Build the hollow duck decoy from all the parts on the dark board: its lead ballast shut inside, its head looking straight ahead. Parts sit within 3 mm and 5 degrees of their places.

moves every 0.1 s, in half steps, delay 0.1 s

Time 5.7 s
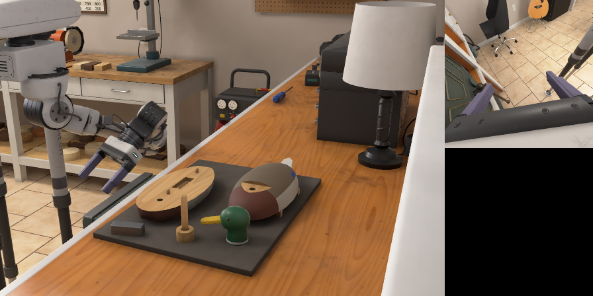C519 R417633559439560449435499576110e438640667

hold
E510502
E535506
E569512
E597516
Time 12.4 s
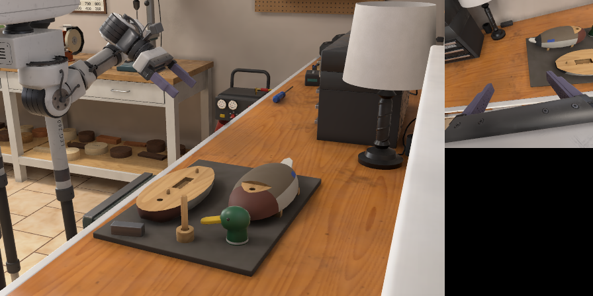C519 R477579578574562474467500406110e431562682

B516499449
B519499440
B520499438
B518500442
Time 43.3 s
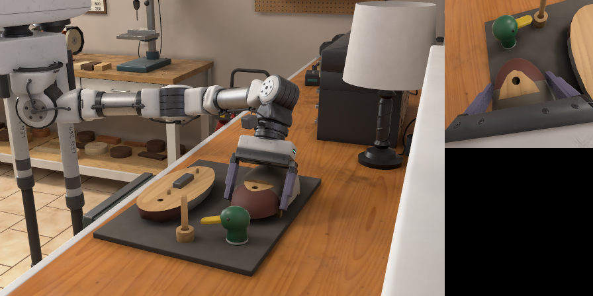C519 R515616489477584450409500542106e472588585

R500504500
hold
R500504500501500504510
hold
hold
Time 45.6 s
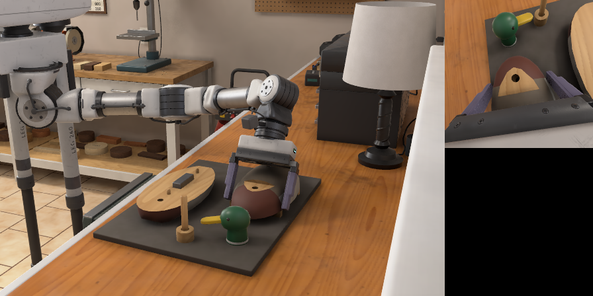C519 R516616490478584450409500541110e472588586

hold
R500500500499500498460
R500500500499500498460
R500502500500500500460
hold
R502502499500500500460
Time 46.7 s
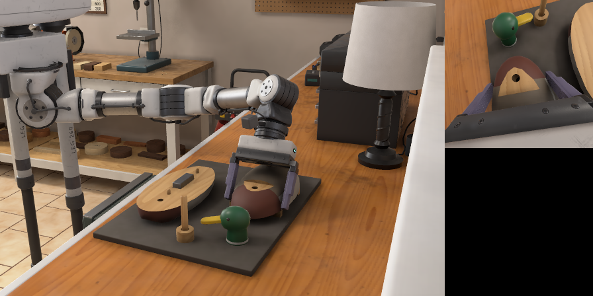C519 R516616490478584450409501541108e472588586

R498488501489500480500
R498484501486500473500
R497480503483500470500
R495480504483500467500
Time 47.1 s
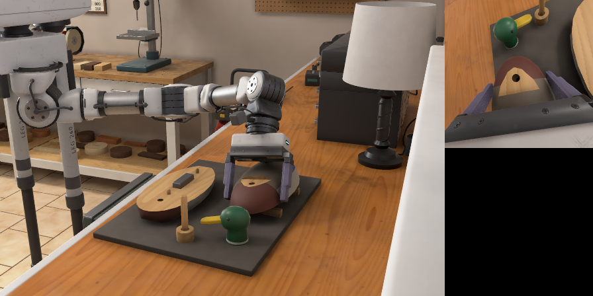C519 R515613490491582443410518541108e472589594

R494480505482500466500
R494480505482500466500
R494482505482500466500
R493484504485498466500
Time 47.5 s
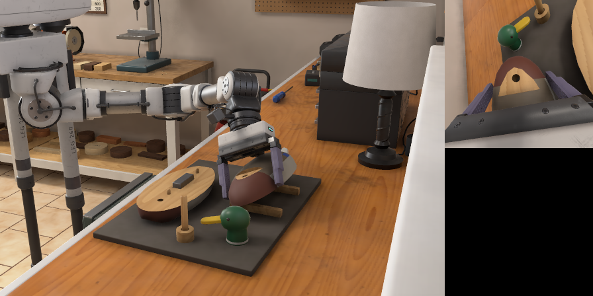C519 R514610491508575434417542537108e471592607

R491486505486498467500e488522546
R492488506486500470500
R494490505490500475500
R497490503498500481500
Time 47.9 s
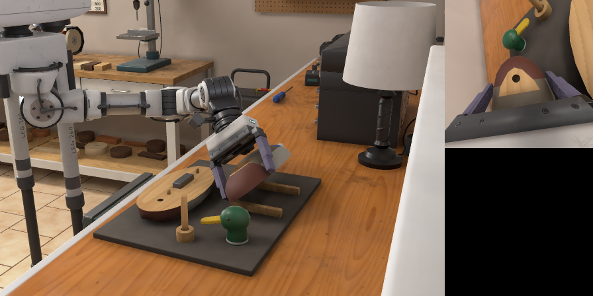C519 R512606492527562426432566530108e469596616

R498492501501500489500
hold
hold
R500498500502500499500
hold
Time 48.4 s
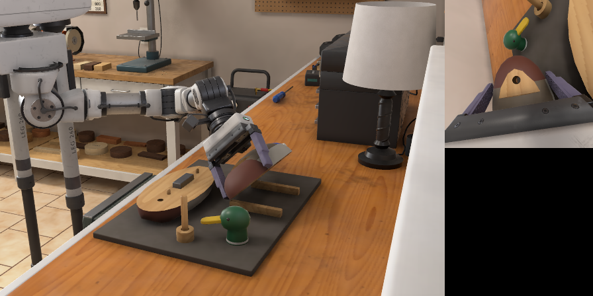C519 R511605492531559426436571530107e468596618

hold
hold
R503506500499500508500
R504510499501500517500
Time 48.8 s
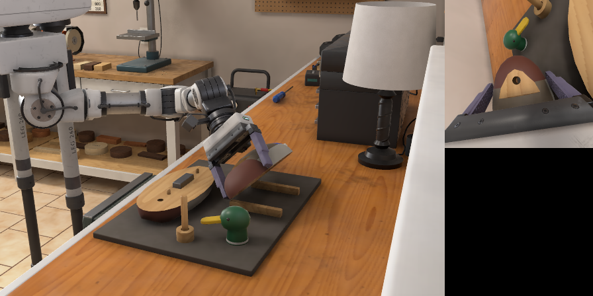C519 R511605492531560426437571531107e468595618

R506514498505500525500
R507512496509500526500
R507512496512500527500
R506510495513500525500
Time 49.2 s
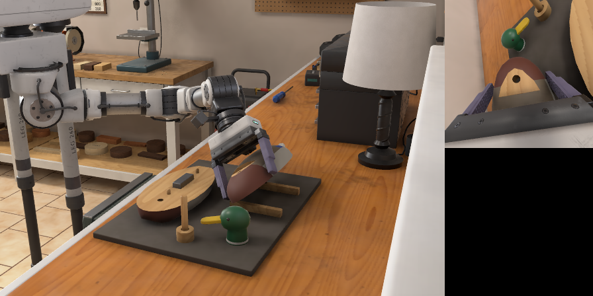C519 R513607491521567428426559533107e469595614

R506510495513500525500
R505510496513500525500
R506512498512500527500
R504510499510500525500
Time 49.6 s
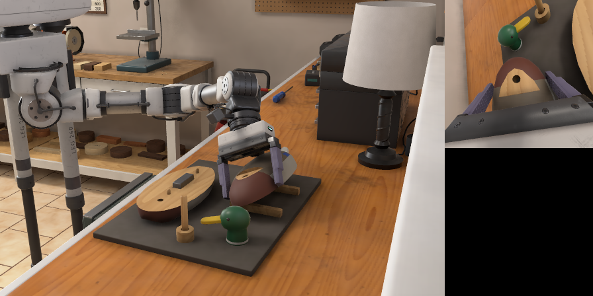C519 R514610490507576435416540538107e471591606

R503512497512500524500
R503514497515502524500
R503516497515502524500
R503516497513500523500
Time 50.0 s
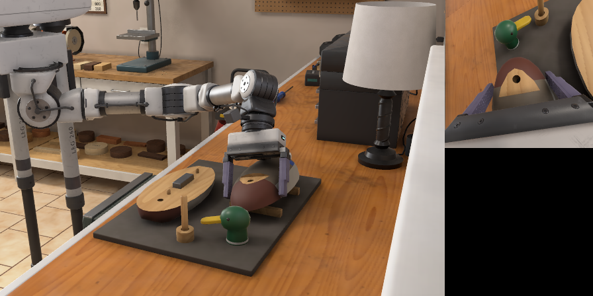C519 R515613490491581443411519541107e472589596

R502514499511500520500
R500512497509500514500
R502508499505500506500
hold
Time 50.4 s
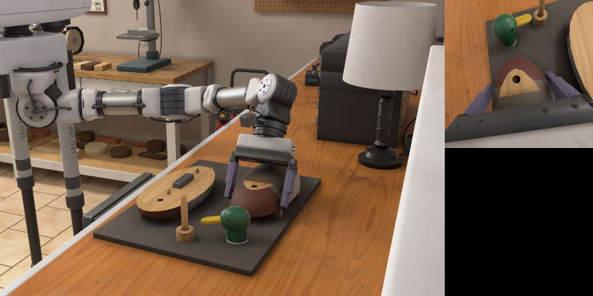C519 R515615490478584450409501542107e472588587

hold
R502504499500498500510
hold
hold
hold
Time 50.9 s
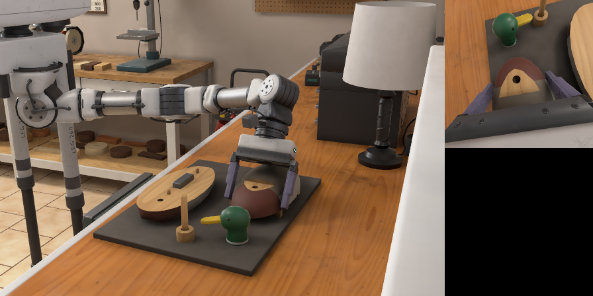C519 R516616490477584450409500541110e472587586

hold
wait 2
R500500500499500498460
R499500498499500498460
R500500500500500500460
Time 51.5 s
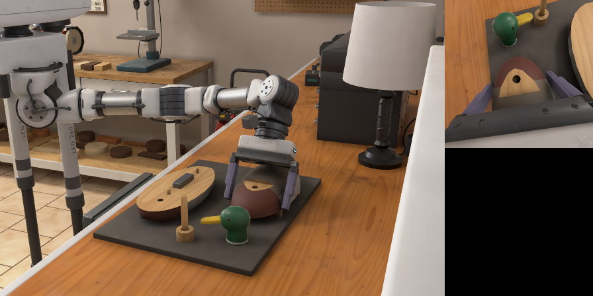C519 R516616490478584450409501541110e472588586

hold
hold
R500500500500500500490
R500500500500500500490
R500500500500500500490
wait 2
R500498500499500496500
R500494500494500489500
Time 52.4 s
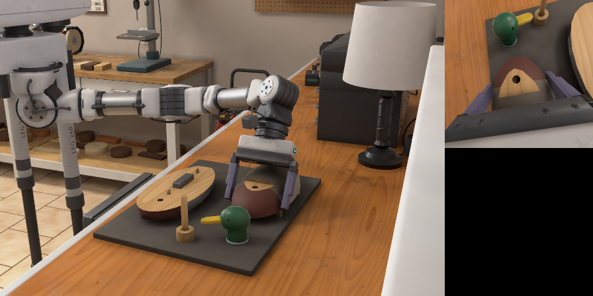C519 R516616490478584450409500541107e472588586

R500488500488500482500
R500484503484500474500
R500480503483500470500
R498478504483500467500
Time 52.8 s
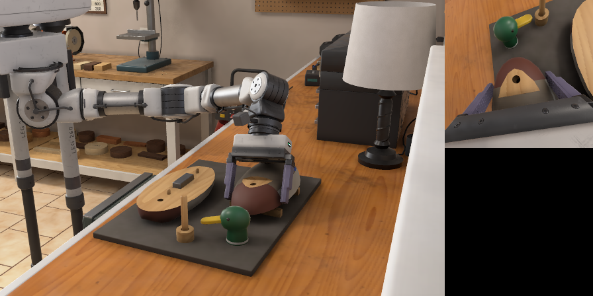C519 R515614490488582444410515541107e472589594

R497478503482498466500
R497480503480498467500
R498480504480500467500
R498480504480500467500
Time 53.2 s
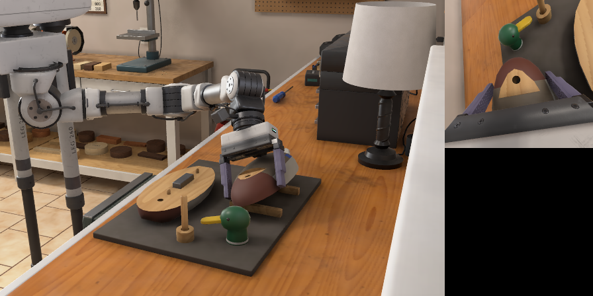C519 R515610490508574434417541537107e471592606

R498482504480498467500
R498486504482498468500
R498486504483498467500
R498488504482498466500
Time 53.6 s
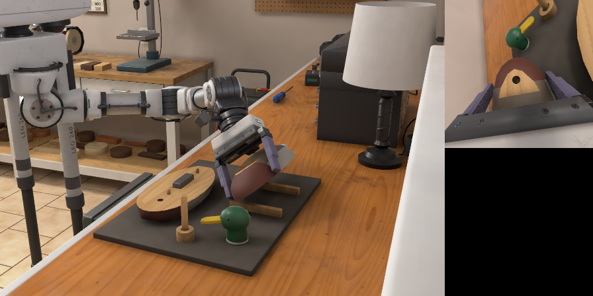C519 R514606491523562425428563530106e469596616

R497488505482498466500
R497490505480498467500
R498492504482498468500
R500494503483498470500
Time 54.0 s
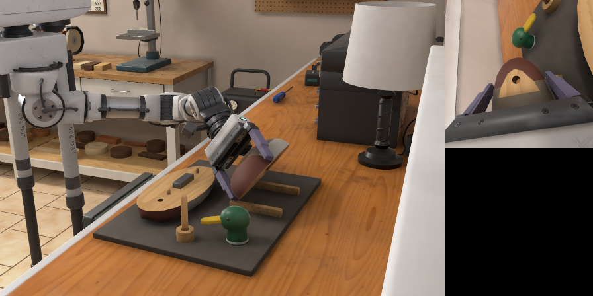C519 R513603492539542418449584518106e465603623

R498494501485498476500
R498494501489500483500
R500494500492500491500
hold
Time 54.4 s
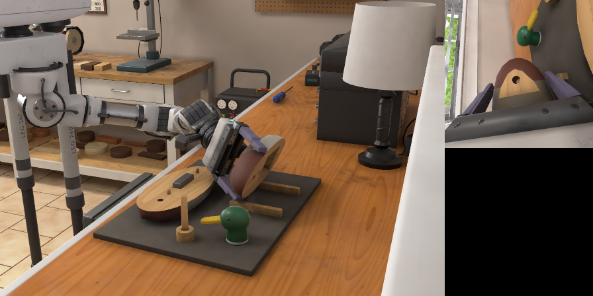C519 R512601492546526415465593509106e463612626

hold
hold
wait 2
R500498500507500496500
R500496500513500494500
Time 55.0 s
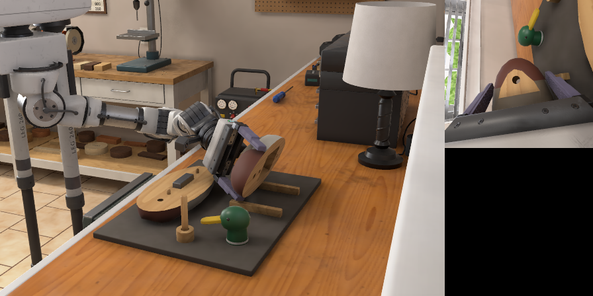C519 R512601492547524415466594507106e462614625

R497492500519500492500
R494490499522500489500
R476486499521502488500
R453482500518502490500
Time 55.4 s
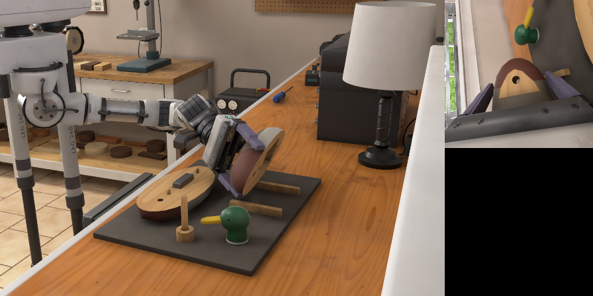C519 R512600492548532418471594519106e464605625

R435480499511502494500
R425482500503502497500
R423484498500502497500
R423486498500504497500
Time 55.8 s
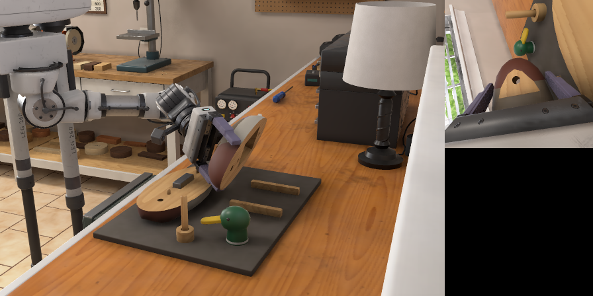C519 R499597492549536420476593527106e465600625

R422486497
R421486498500502497500
R423490498500502497500
R431494498500504497500
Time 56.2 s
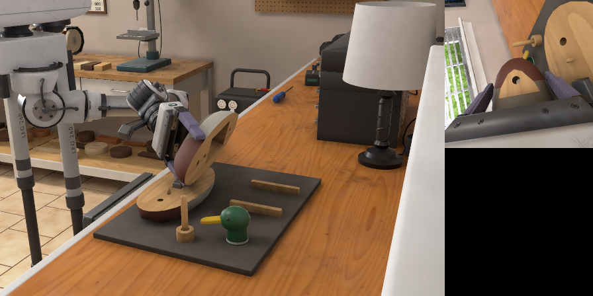C519 R483594491548535419478594527106e465600624

R441498497
R452500498
R465502498
R479502499
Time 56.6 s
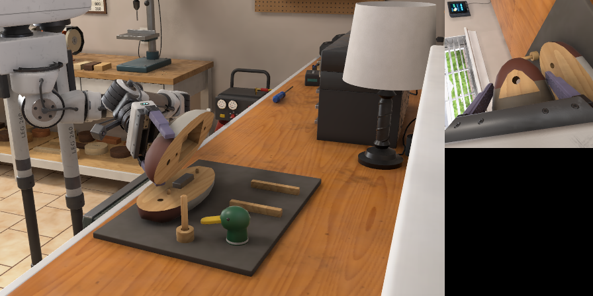C519 R470593491547534419479594527106e466600621

R489500499502502499500
R494500499
hold
R498500501
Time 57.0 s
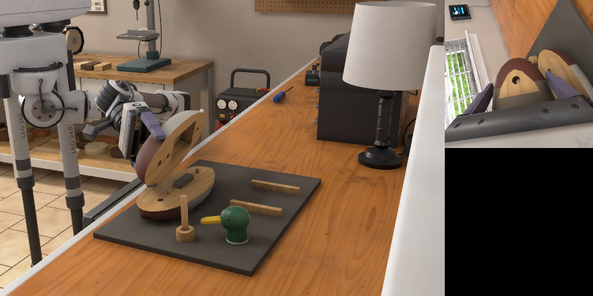C519 R466593491546534418480594528106e467600620

hold
hold
hold
R500504500496498501500
R500510500490496503500
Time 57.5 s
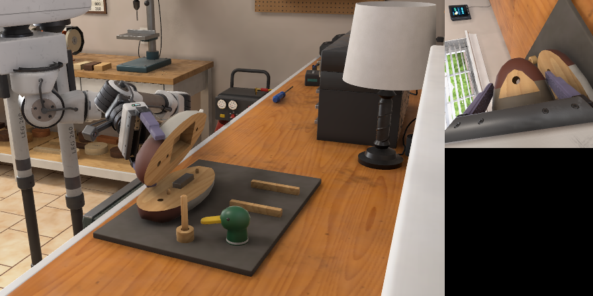C519 R466594491546534418480594527106e467600621

R500516500488496507500
R500516500489498512500
R500514500494500521500
R500512500500500526500
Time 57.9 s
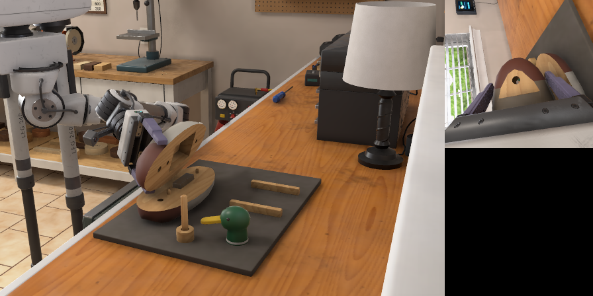C519 R466597491546530416472594519106e465608621

R500508500508500525500
R500506500510500525500
R500506500513500525500
R498506501513500525500
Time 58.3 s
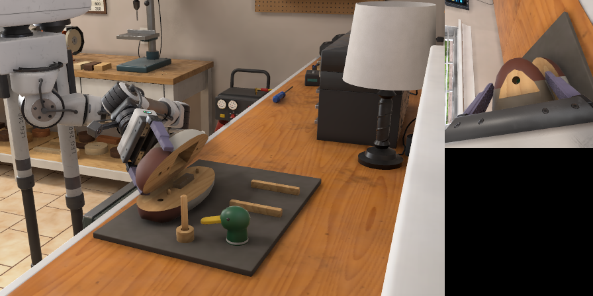C519 R467599491539542418454586523106e466607620

R500506500513500525500
R500508500513500525500
R499508498513500525500
R500510500513500525500
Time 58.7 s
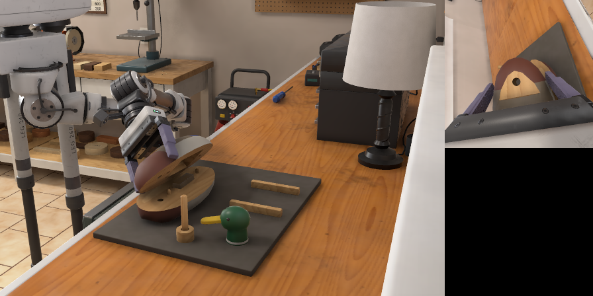C519 R467600491529557423439573530106e468602617

R500510500513500525500
R500510500513500525500
R502512499513500525500
R502512499513500525500
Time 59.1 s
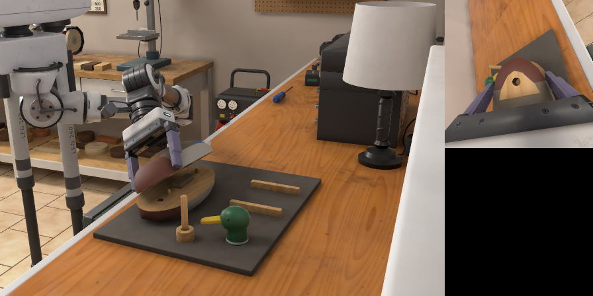C519 R467603491517569429426556537106e469599614

R500510500511500522500
R500508500508500516500
R500506500506500511500
R500504500504498507500
